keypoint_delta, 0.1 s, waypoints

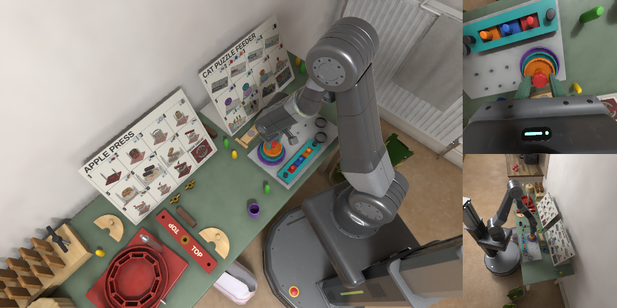R 125 970 537, 0 100 0, -79 0 -61, 37. Base. Camera 1068, -3 89 45, 100 3 0

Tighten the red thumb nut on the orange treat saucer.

R500500499472500478530500524
